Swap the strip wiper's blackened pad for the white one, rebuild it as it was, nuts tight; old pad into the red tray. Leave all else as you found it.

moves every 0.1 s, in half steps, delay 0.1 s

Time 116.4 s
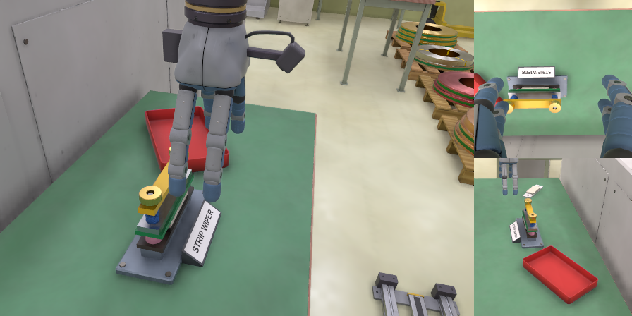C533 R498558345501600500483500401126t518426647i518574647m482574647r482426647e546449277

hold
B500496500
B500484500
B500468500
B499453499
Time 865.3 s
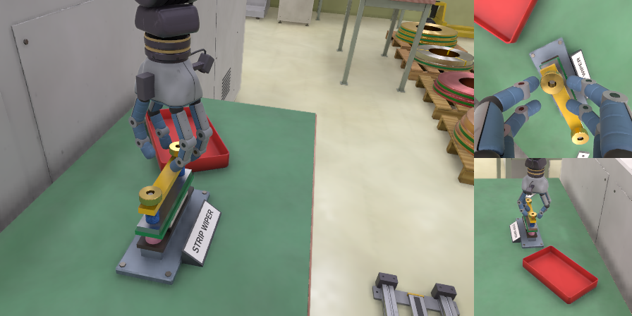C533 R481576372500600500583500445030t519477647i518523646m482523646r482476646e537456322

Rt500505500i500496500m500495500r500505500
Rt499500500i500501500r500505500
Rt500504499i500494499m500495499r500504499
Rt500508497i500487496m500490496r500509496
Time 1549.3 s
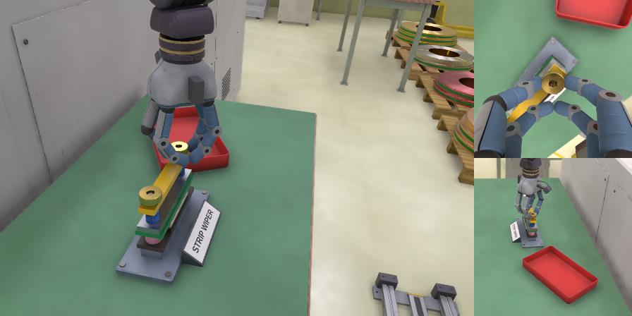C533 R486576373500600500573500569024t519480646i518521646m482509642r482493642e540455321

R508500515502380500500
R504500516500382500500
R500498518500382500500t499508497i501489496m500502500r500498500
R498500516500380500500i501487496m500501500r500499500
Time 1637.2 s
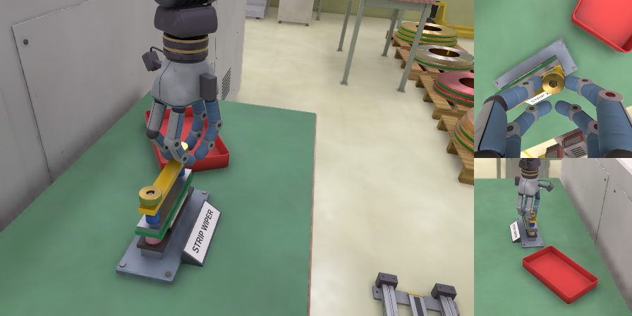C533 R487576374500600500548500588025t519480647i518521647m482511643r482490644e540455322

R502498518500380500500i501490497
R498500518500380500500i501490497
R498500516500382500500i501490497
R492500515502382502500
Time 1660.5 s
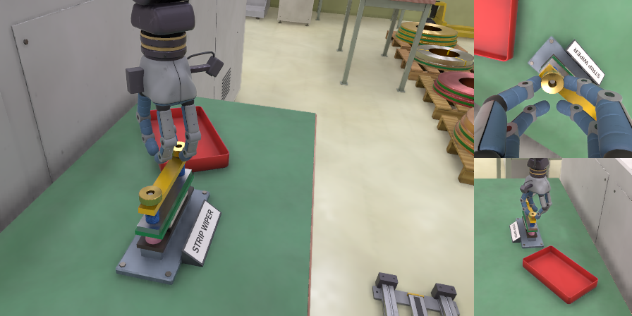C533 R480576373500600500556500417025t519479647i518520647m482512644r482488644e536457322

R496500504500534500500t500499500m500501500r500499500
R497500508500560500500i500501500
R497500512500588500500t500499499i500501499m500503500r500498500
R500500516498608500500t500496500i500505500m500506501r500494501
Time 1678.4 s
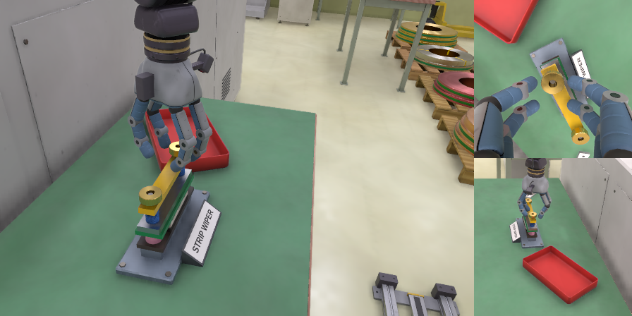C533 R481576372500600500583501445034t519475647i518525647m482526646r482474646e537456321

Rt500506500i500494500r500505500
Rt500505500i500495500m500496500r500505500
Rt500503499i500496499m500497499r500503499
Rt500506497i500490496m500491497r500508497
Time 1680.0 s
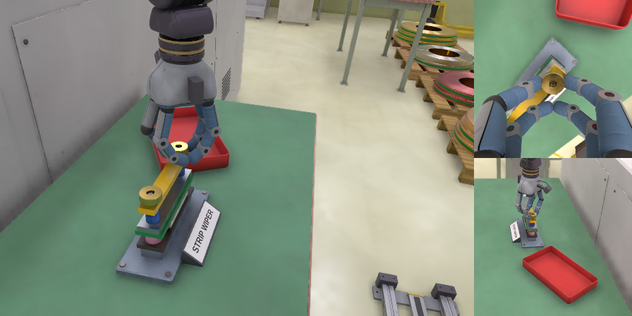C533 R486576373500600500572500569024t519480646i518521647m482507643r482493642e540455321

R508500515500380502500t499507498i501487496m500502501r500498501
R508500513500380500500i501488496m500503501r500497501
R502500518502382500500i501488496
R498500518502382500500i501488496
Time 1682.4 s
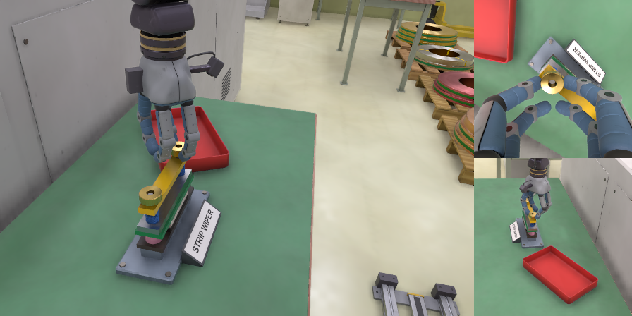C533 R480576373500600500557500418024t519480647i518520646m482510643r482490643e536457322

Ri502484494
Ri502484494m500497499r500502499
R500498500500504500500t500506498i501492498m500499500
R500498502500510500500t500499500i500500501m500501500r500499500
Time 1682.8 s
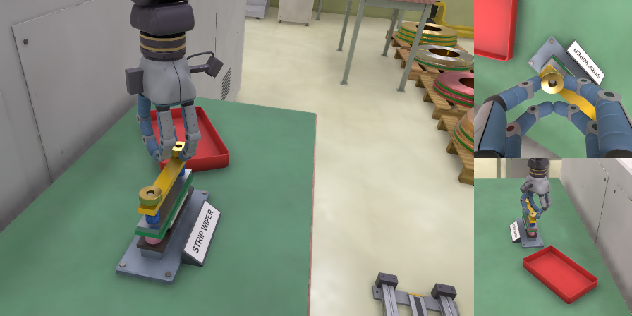C533 R479576373500600500557500418024t519480647i518520646m482507642r482493642e536457322

R498500502500520500500i500501500m500502500r500499500
R498500504500534500500m500502500r500498500
R497500508500558500500t500499500i500501499m500502500r500498500
R498500514498588500500m500502501r500497501
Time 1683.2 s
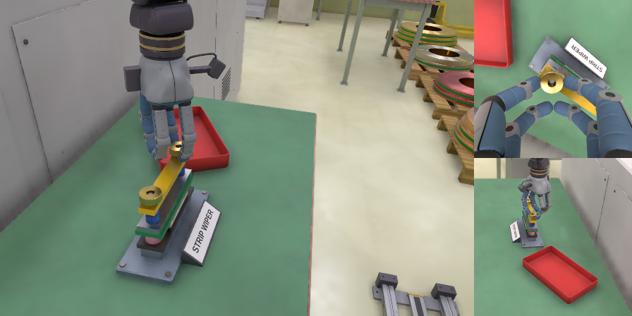C533 R479576374500600500536500407028t519477647i518522647m482509642r482491642e536457323

R498500516498608500500t500496500i500505500m500506501r500494501
R502500518500616500500t500493500i500507500m500514503r500486503
R504500516500616500500t500495499i500506500m500515503r500485503
R508502515498616500500t500498500i500503500m500513503r500488503
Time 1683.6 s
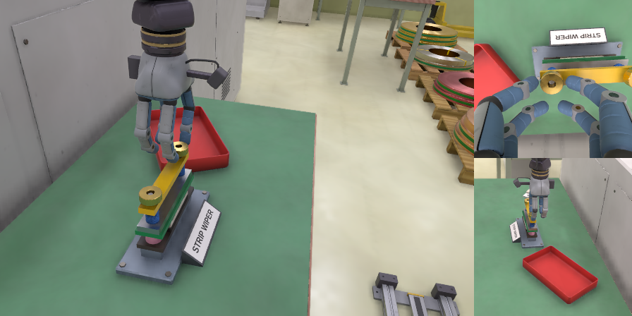C533 R479576377500600500469500405038t519472647i518526646m482517644r482483644e535458324

R512502515498616500500r500492502
R514500513500618500500m500504501
R515500508500616500500
R517500504498616500500m500502500
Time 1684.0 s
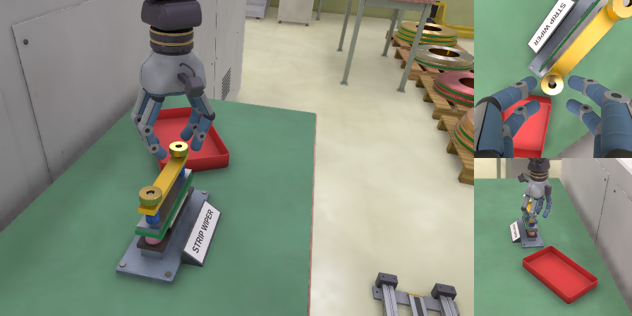C533 R482576380500600500406500467040t519472647i518528646m482527646r482473646e536458326

R518500502498616500500
R518500498498616498500
R517500494500616498500
R515500492500618500500
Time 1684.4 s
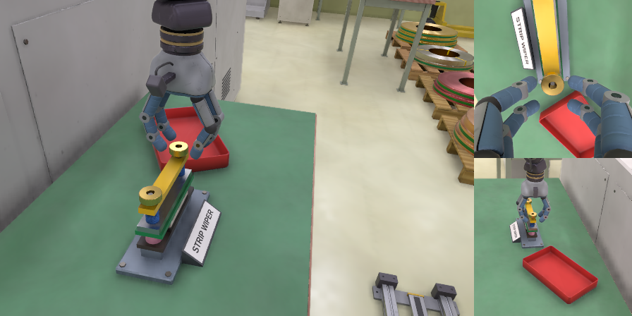C533 R485576380500600500411500546040t519472647i518528646m482528646r482473646e538457325

R513500488500618500500
R509500487498616500500
R507500487498592500500
R503500494500548500500
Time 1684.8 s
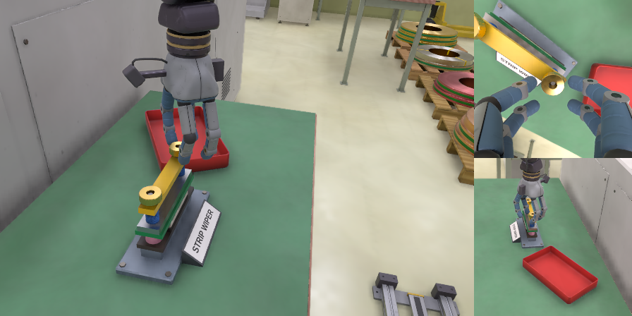C533 R487576377500600500468500595040t519472647i518528646m482528646r482473646e540456324

R502500498500514500500
hold
R500500500
Rt500504499i500497500m500497500r500503500
Rt500506499i500493500m500494500r500504500
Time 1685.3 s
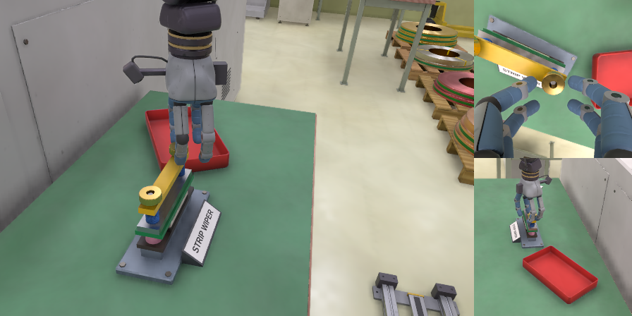C533 R488576377500600500474500596039t519472647i518527646m482528646r482473646e540455323

Rt500505500i500495500m500490500r500504500
Rt500504500i500495500m500496500r500504500
Rt500504500i500495500m500496500r500504500
Rt500505500i500499500m500497500r500504500
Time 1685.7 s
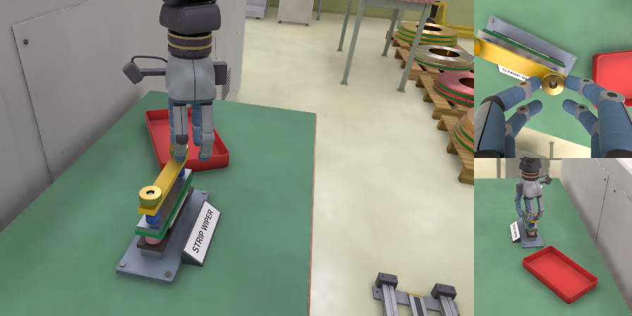C533 R488576377500600500474500596028t519478646i518522647m482521646r482478646e540456323

Rt500501500m500500501r500501500
Rt500503499i500493498m500495499r500505499
Rt500507497i500486495m500489496r500511496
Rt500511496i500481494m500484494r500515495
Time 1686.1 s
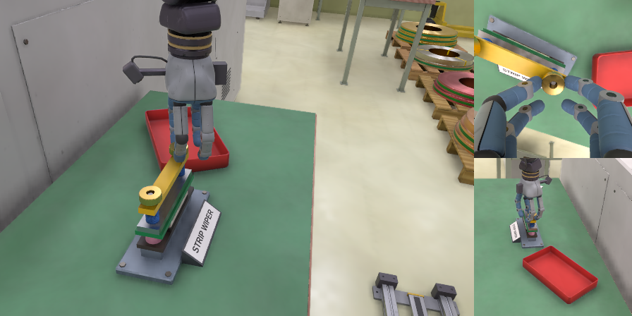C533 R488576377500600500474500596026t519480646i518522647m482518646r482481646e540455323

R500500500500496500500i500483494m500488495
R500500502500486500500t499512496i500482494m500492497r500508497
R498500504500468500500i500482494r500504499
R497498506500448500500m500497499r500503499
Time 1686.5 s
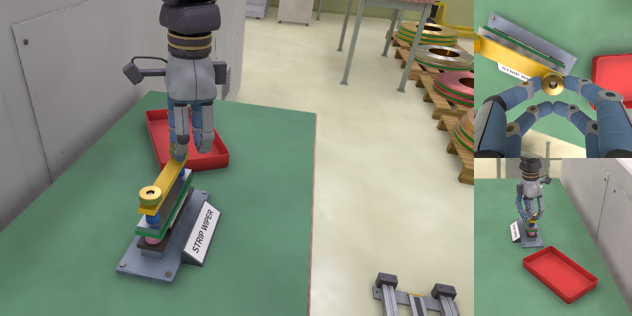C533 R487576377500600500468500595024t519480646i518521646m482506642r482493642e540456323

R495498509500428500500
R493500511502410500500t500511497i500483495m500498500r500502500
R489500511502398500500t500510497i500484495m500499500r500501500
R485500508500394500500t500509497i500485495m500501500r500499500
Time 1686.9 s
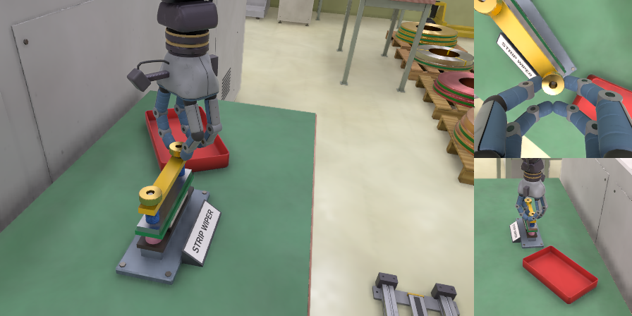C533 R486576379500600500418500558023t519481646i518520647m482506642r482492643e539457325

R485500508500394500500t499507497i500488496m500502500r500498500
R487500506502394502500t499505498i500491497m500505501r500495501
R484500504502394502500i500493498m500505502r500495502
R484498500502394500500t499507498i500490497m500502501r500498501
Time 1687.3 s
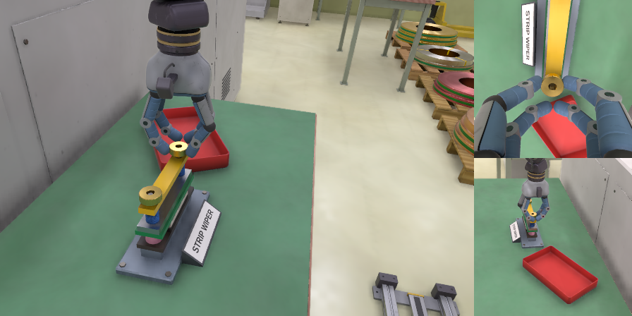C533 R483576380500600500401500488024t520479646i518520646m482510643r482489643e537458326

R484500498502394500500t499511496i500486495m500495498r500505498
R487500491500394500500m500495498r500505498
R487500491500394502500t499512496i500484495m500494498r500506498
R488500487500394500500t499511497i501486496m500499500r500501500
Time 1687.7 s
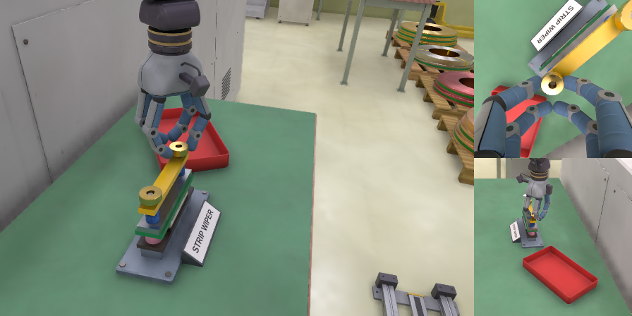C533 R480576379500600500435500424024t519480646i518520646m482507642r482492642e536458325

R490498487502394502500t499511496i501485495m500498499r500502499
R492500485502394502500i501487496m500499500r500501500
R498500484502394500500t499508497i501491497m500503501r500497501
R500500484500394500500i501491497
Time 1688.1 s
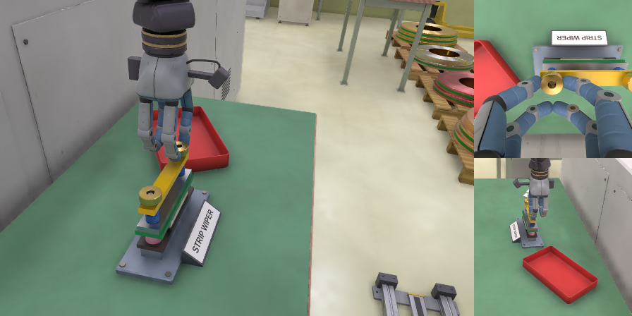C533 R479576376500600500493500400024t519479647i518519647m482506642r482492642e535458324

R498500484500404500500i501491497m500503501
R505500487500420500500t499507498i501491497m500503501r500497501
R503500492500446500500t499510497i501487496m500498500r500502500
R504500496500474500500t499513496i501484494m500495498r500505498
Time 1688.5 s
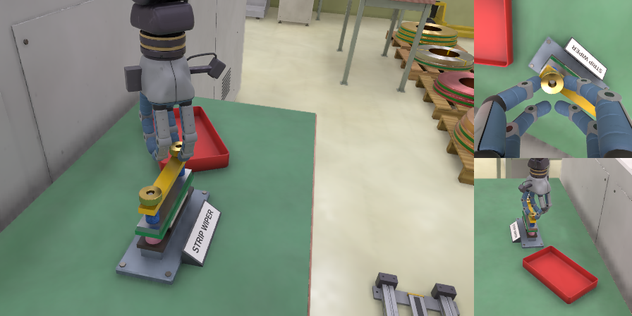C533 R480576373500600500555500417025t519479647i518520647m482510643r482489644e536457322

Ri501484494m500494497r500506497
Rt500512496i501486495m500497498r500503498
Rt500511496i501488496m500500501r500499500
R500498500500502500500t500505498i500494498m500500501r500500501
R498498500500508500500t499500500i500499500
R498500502500520500500i500501500m500500499r500501500
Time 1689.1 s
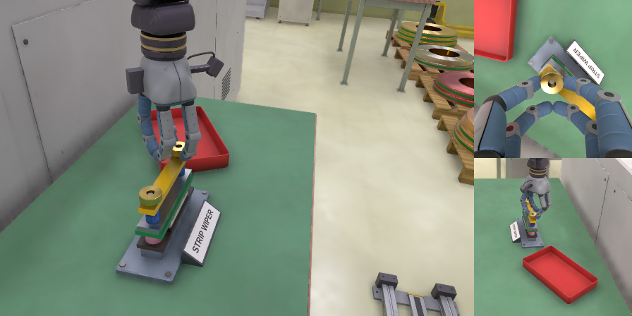C533 R480576373500600500557500418025t519479647i518520646m482507643r482492643e536457322

R496500504500536500500t500499500m500501499r500499499
R497500510500560500500i500501500
R498500514500588500500t500499500m500502500r500498500
R500500516498606500500t500496500i500505500m500506501r500494501
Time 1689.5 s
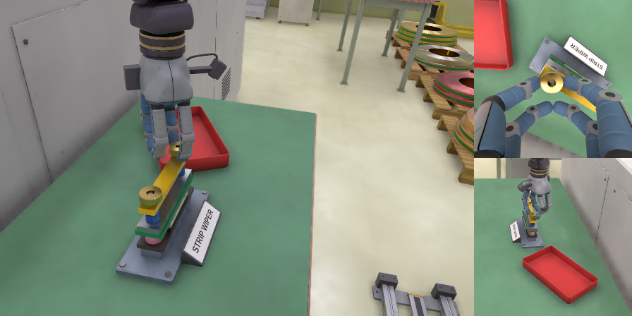C533 R479576374500600500535500406028t519477647i518521647m482507642r482491642e536457323

R500500516498614500500t500493500i500508500m500515503r500486503
R504500518498616500500i500506500m500516504r500484504
R508502517500616500500t500498500m500514503r500487503
R512500515500616500500r500492502
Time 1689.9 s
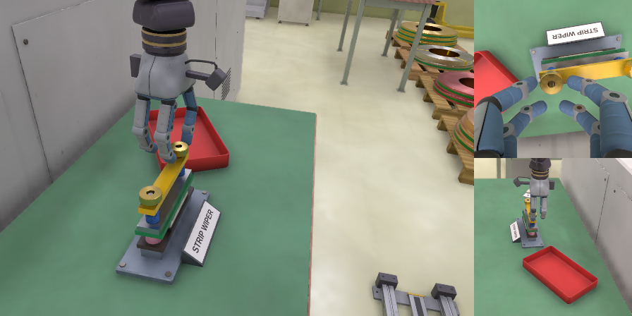C533 R479576377500600500460500408040t519471647i518527647m482519645r482481645e535458325

R513500511498616498500m500505501
R515500508498616500500
R517502504500616500500
R518500502500616500500r500499500
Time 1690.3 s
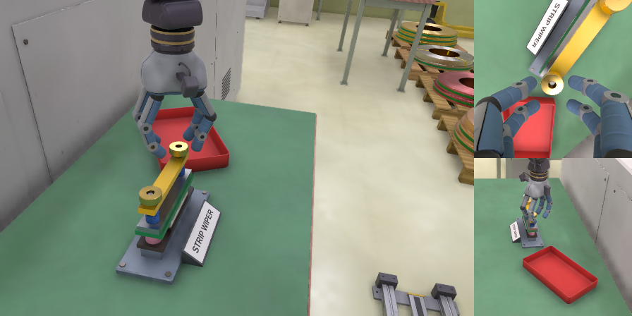C533 R482576380500600500403500476041t519471647i518528647m482527647r482473647e537458326

R518500498498616500500
R516500496498616500500
R515500490498616498500
R513500488500616498500
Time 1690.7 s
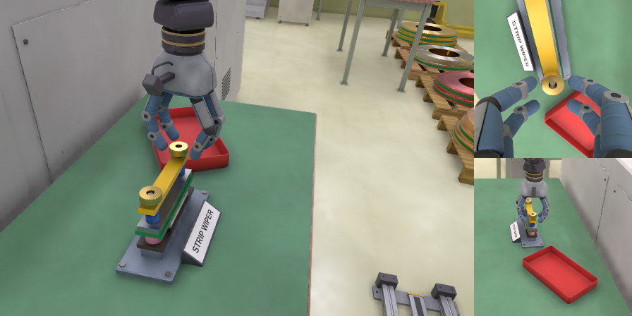C533 R486576380500600500416500554041t519471647i518528647m482528647r482472647e539457325

R511500487500616500500
R506500485500616500500
R504500481498616500500
R500500482498616500500
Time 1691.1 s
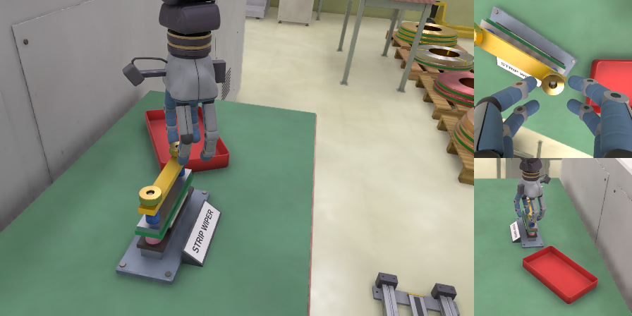C533 R488576377500600500481500598041t519471647i518528647m482528647r482472647e540455323

R498500482498616500500
R494500485500616500500
R490500485500616500500
R486500487498616500500
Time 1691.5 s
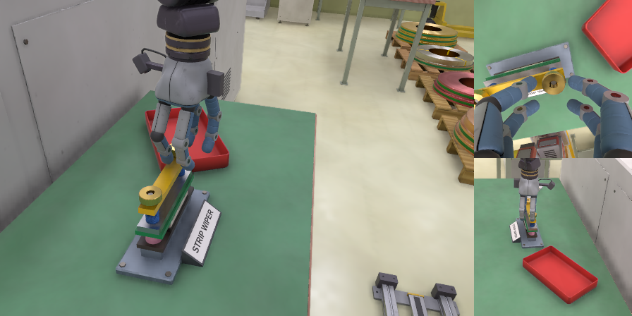C533 R487576374500600500550500587041t519471647i518528647m482528647r482472647e540455321

R485502490498616500500
R483500494498616498500
R483500496500616498500
R482500500500616500500
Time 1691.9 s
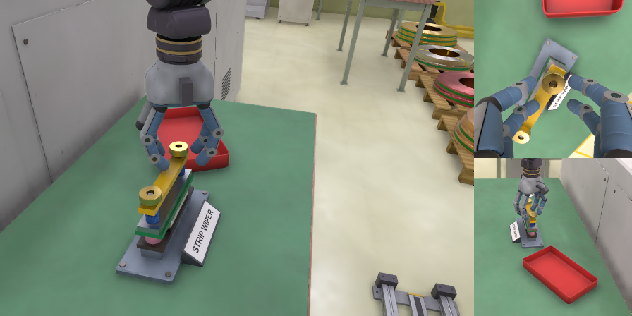C533 R484576371500600500597500523041t519471647i518528647m482528647r482472647e539455321

R484500504500616500500
R487500506498592500500
R492500503498548500500
R498502500500514500500
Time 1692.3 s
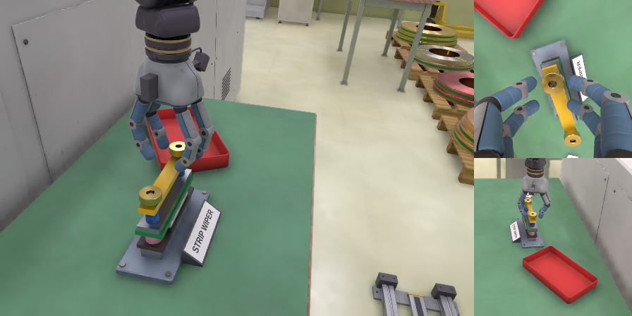C533 R481576372500600500584500446041t519471647i518528647m482528647r482472647e537456322

hold
hold
hold
Rt500505500i500496500m500496500r500504500
Rt500506500i500494500m500495500r500505500
